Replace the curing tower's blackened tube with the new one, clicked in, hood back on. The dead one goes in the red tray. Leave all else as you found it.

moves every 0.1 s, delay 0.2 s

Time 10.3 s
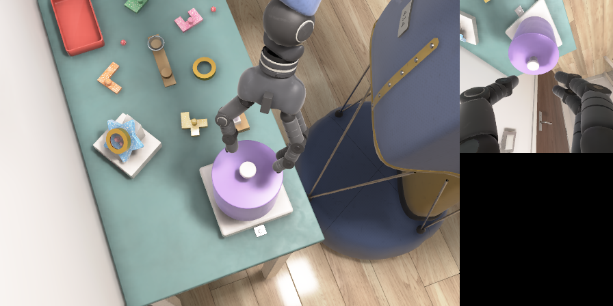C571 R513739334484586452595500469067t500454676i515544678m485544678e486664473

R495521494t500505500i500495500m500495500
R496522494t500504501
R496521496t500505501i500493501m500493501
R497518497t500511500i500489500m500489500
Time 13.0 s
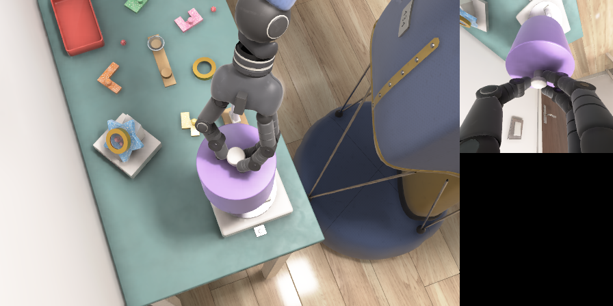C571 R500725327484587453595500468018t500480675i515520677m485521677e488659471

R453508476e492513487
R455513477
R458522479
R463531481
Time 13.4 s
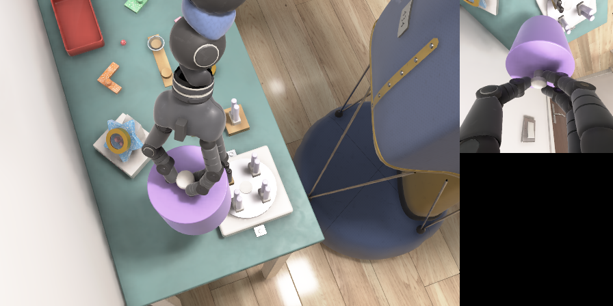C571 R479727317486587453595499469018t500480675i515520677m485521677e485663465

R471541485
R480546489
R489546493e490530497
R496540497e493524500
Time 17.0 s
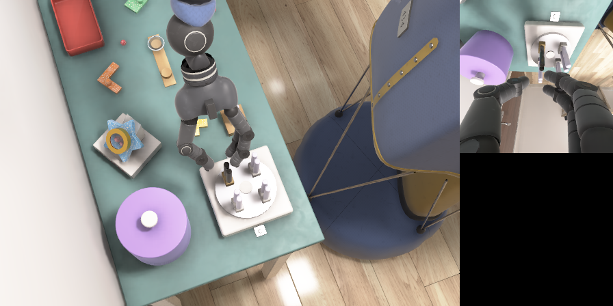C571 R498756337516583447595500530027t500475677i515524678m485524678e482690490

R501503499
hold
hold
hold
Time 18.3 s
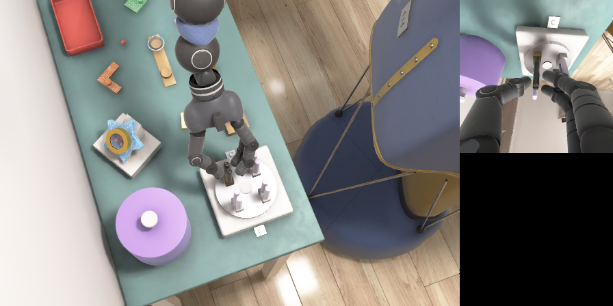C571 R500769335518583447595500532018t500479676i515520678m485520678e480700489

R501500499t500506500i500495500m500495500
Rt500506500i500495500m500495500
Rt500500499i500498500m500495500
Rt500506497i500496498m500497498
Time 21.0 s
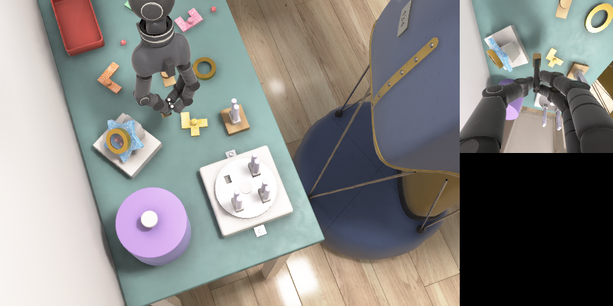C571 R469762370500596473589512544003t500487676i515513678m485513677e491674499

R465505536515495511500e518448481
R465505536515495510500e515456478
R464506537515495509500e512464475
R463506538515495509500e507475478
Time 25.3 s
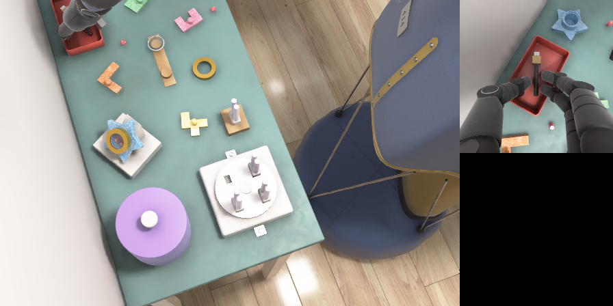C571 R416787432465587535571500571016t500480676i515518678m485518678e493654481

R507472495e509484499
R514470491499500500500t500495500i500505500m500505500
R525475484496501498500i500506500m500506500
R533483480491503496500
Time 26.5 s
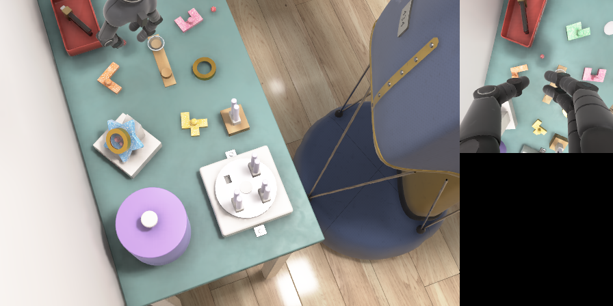C571 R449770410482598503580513558027t500475676i515524678m485524678e504648500

R540495475485505489500
R539495475485505489500e504525530
R540496475485506488500e504526530
R541495475485506488500e503529528
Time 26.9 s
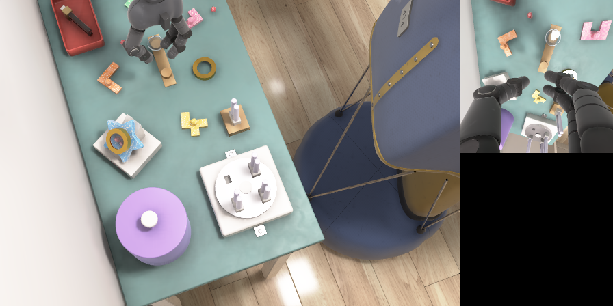C571 R466768399494598482586514548027t500475676i515524678m485524678e507655512

R543496474486505488500e502531527
R544496473486504488500e501531523
R542496473488504489500
R538496476490504490500
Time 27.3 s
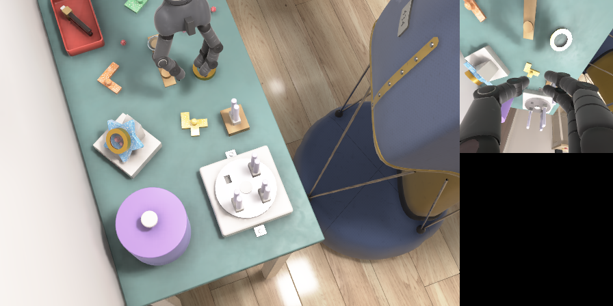C571 R484767388507593463592509538027t500475676i515524678m485524678e509664522

R533497479492502492500
R527497483493502493500
R519498487495501495500
R513498491497501497500e501506505
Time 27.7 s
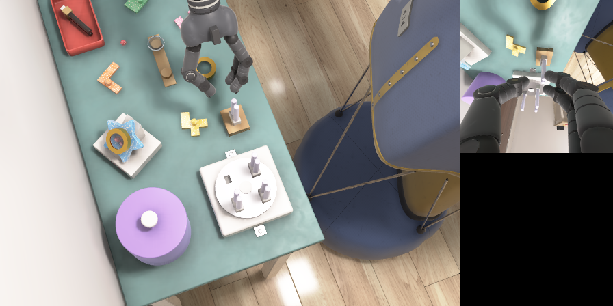C571 R497765379515586452594503534027t500475676i515524678m485524678e508673527

R508498494e501503503
R504499497499500499500e501504504
Re501504504
hold
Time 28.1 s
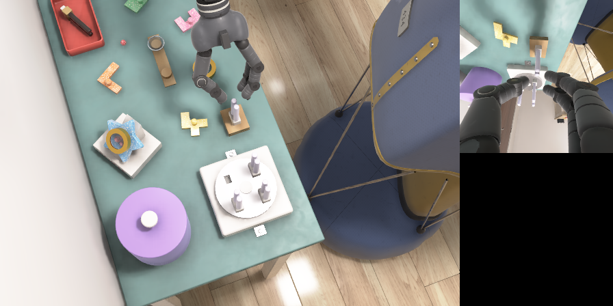C571 R504765375518583447595500532027t500475676i515524678m485524678e507676527

R501499499
hold
R501500499t500502500i500498500m500498500
R502505497t500504499
R503510496t500501500
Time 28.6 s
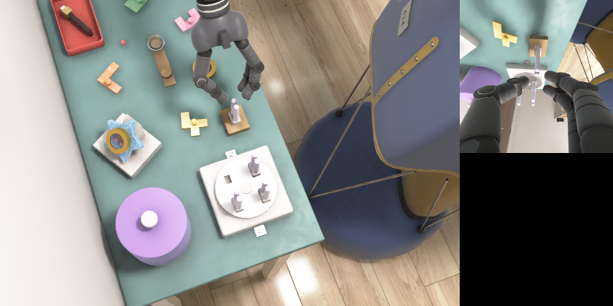C571 R504765375518583447595500532027t500475676i515524678m485524678e507677528

R503516495t500505499i500497499m500497499
R503520495500500501500t500499500i500501500m500501500
R503518496i500500501m500500501
R502514498t500502501i500498501m500497501
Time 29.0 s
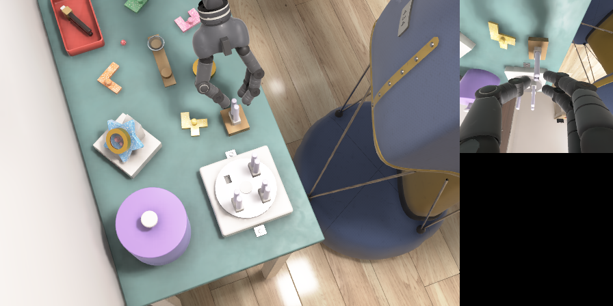C571 R504769374518583447595500532022t500478676i515522677m485522678e505679526

R501509499i500496500m500496500
R501505499t500504501i500495500m500494500
Rt500505500i500495500m500495500
Rt500506500i500495500m500495500
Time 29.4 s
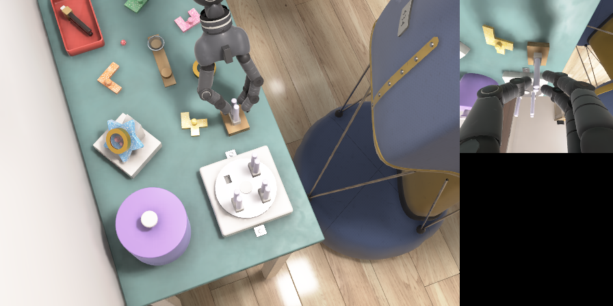C571 R504776373518583447595500532017t500480677i515520678m485519678e503684525

Rt500506500i500495500m500495500
Rt500505500i500495500m500495500
Rt500505497i500496498m500496498
Rt500514493i500489495m500489495
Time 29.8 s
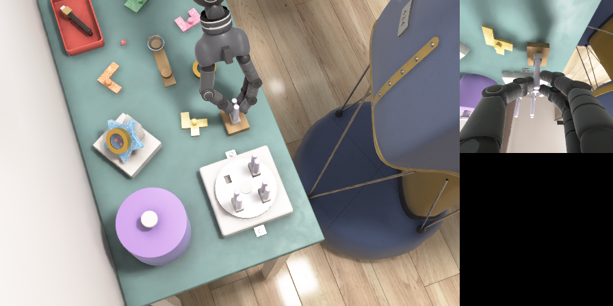C571 R505776373518583447595500532007t500485677i515515679m485514679e503684525

Rt500523488i500483492m500483492
Rt500525487i500481491m500481491
R501498499
R501495499
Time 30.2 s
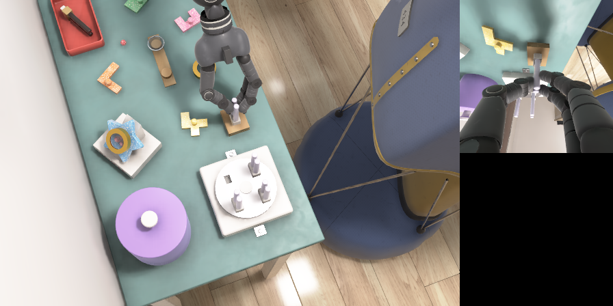C571 R505777373518583447595500532003t500487676i515514678m485513678e503684525

R501490498i500481492
R501484497e505489502
R501479494
R500478484
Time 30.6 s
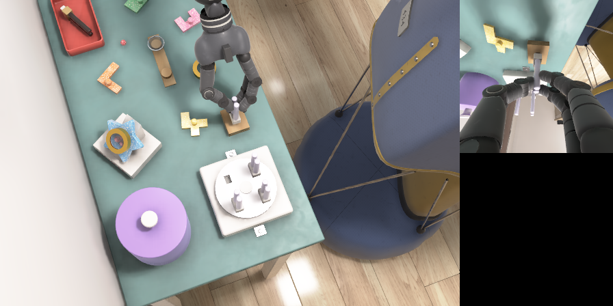C571 R505775373518583447595500532003t500488676i515514677m485513678e503683525

R498479472
R497482462
R497484456e482488461
R497487453e482489458
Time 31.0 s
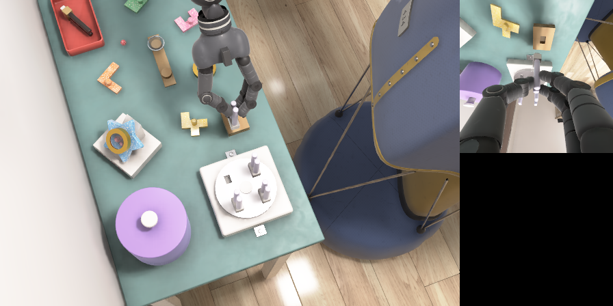C571 R503765365518583447595500532003t500488676i515513678m485513678e501677520

R498489454500500500500e483492459
R498494459e484499463
R498498464e486502468
R498505473e489505477
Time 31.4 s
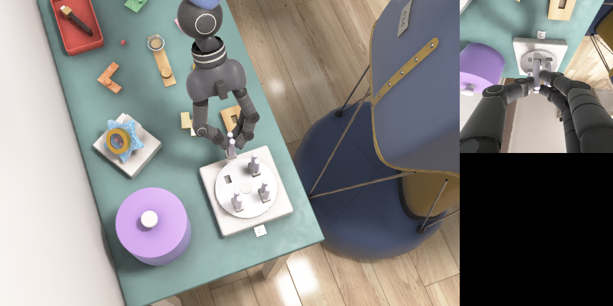C571 R501761345518583448595500532003t500488676i515513678m485513678e493671501

R500510483e492508486
R500510492e495510495
R501509497e497508499
R501505499
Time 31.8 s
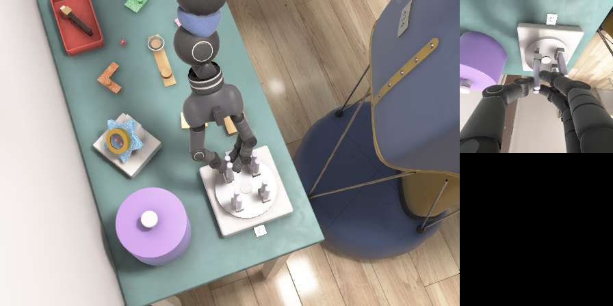C571 R500764336518583448595500532003t500488676i515513678m485513678e488672489

R501502499
hold
hold
hold
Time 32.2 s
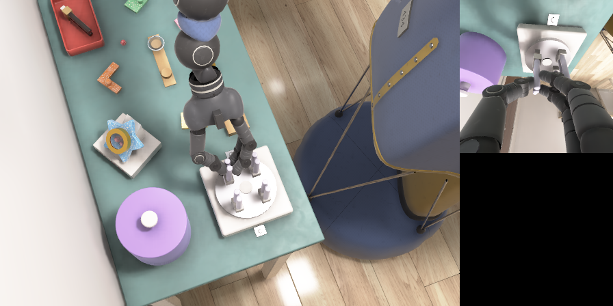C571 R500766335518583447595500532003t500488676i515513678m485513678e487674489

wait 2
R500501499502497499500
R500502499503495498500
R500503498503496499500
R500504498
R501504499
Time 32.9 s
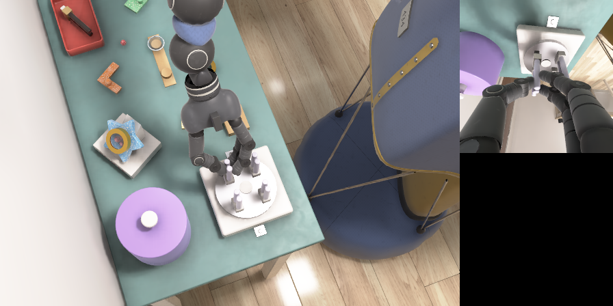C571 R500767336522584450593498536003t500488676i515513678m485513678e486674487

R501505500
R501505499
R501505499
R501504499
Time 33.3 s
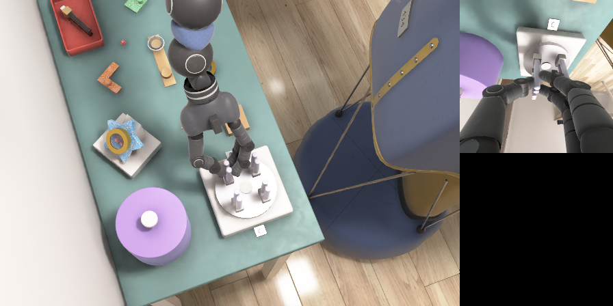C571 R500769336522584451593498537003t500488676i515513678m485513678e485674486

R501505499
R501505499
R501506499
R501508499
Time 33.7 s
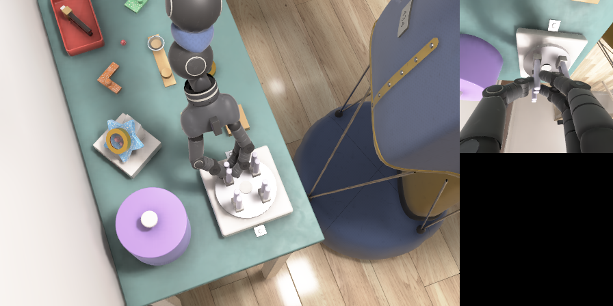C571 R500770335522584451593498537003t500488676i515514678m485513677e485676485

R501509499
R501509499
R502511499
R502512499
R501499499
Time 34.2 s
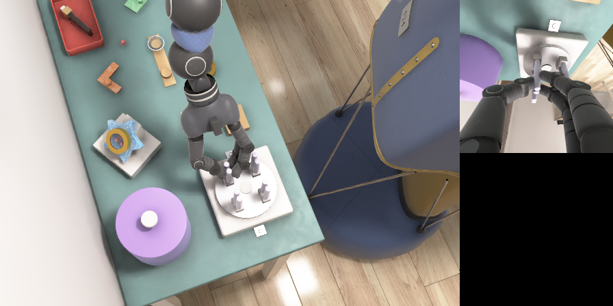C571 R500771335522584451593498537002t500488675i515514677m485513677e485676485

hold
R501500499500500500500
hold
hold
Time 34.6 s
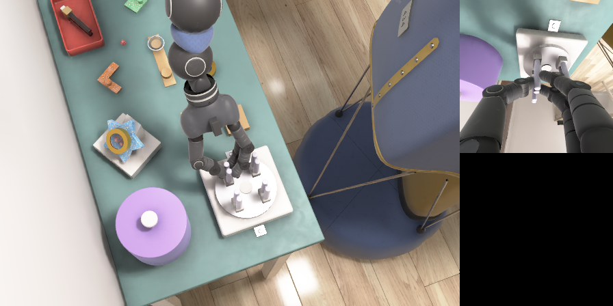C571 R500771335522584451593497537003t500488675i515514678m485513677e485676485

hold
R501499500
R501498500
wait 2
Rt500512494i500490496m500490496
R501499499t500501500i500499500m500499500
Rt500499500i500501500m500501500
Rt500498500i500503500m500503500
Rt500497499i500504499m500503499
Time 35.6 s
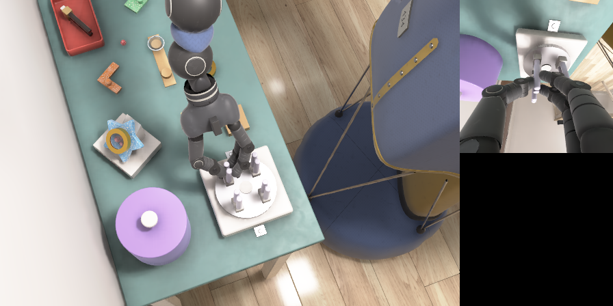C571 R500771336522584451593497537005t500486676i515515678m485514678e485676486

Rt500493500i500507500m500506500
Rt500492500i500505500
Rt500495501
hold
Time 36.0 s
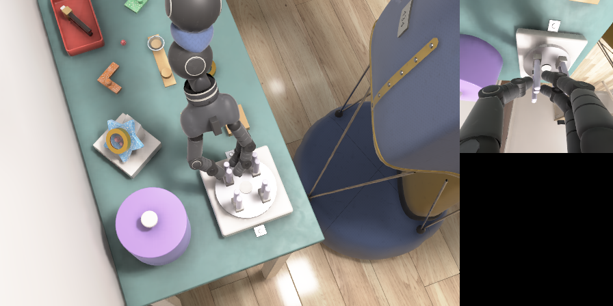C571 R500771336522584451593497537016t500481676i515520678m485519678e485676486

R501500499
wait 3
R501490499
R501479498
R497469496t500499500
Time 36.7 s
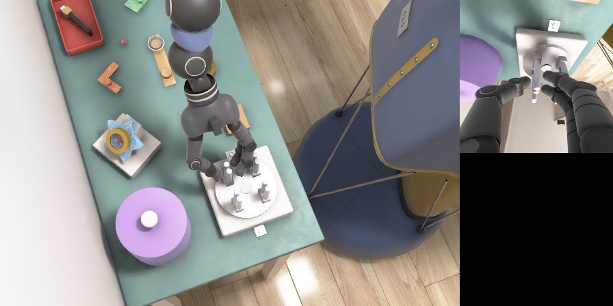C571 R500771336522584451593497537021t500477677i515522678m485521678e485676486

R492467492501501500500t500495500i500504500m500504500e506480497
R483471485502507500500t500487500i500512500m500513500e505479489
R475478480504515500500t500487500i500513500m500514500
R475487480505523501500m500510500
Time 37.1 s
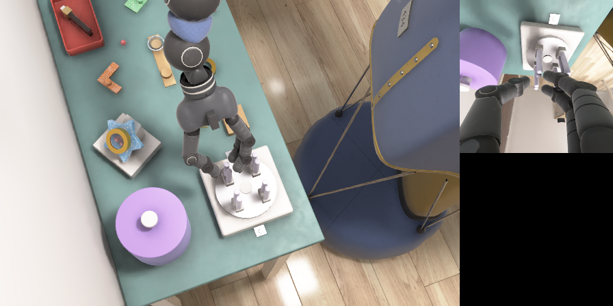C571 R498760334522584451593497536024t500476677i515522678m485522678e487670485

R480492483505529502500
R483495485504532502500
R483495485503532502500e502484474
R482497484501532503500e503483471
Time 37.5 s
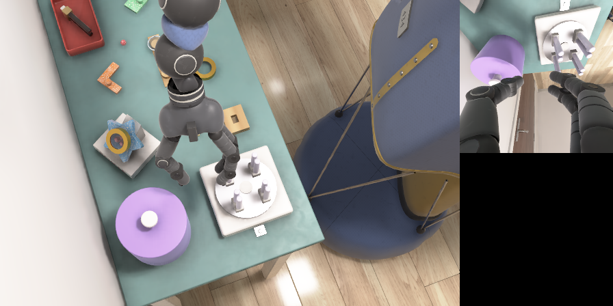C571 R487753327506588452600497506049t500463677i515535678m485535678e488663476

R481498482499532503500e502486468
R480499482498531503500e501490468
R480499483497528503500e501492468
R482499485497523503500
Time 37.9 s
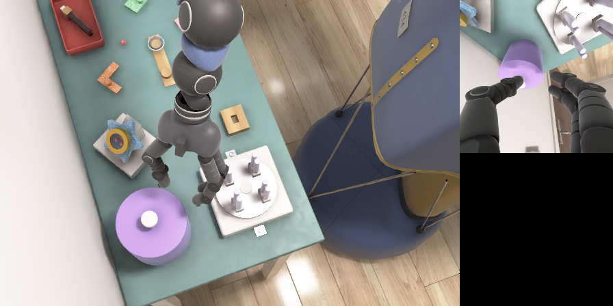C571 R478752321482588457592499460050t500463677i515535678m485536678e488656464

R484499486497519503500
R487500489497513503500
R490500491498509502500
R494500495499505501500
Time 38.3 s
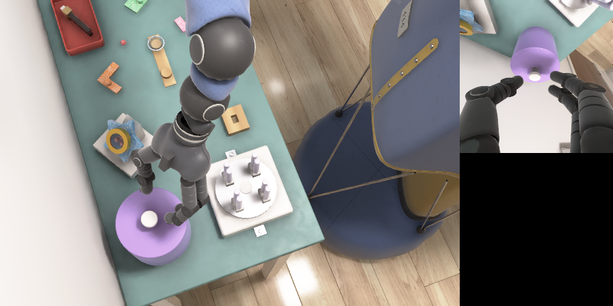C571 R470752315466586462575500433050t500463677i515535678m485536678e489653451

R498499497
R500499498500501501500
hold
R502500499
